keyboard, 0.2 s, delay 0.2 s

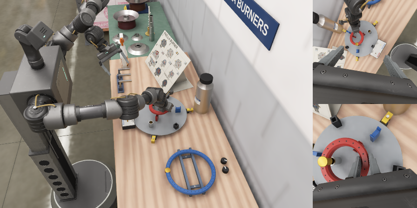R 56 1146 1087, 25 87 43, 86 1 -50, 22. L -221 811 1092, 48 87 -14, -83 40 -39, 110. Base. Camera 2138, -1 71 70, 100 1 0

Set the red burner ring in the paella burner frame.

R> f7 w1 x22
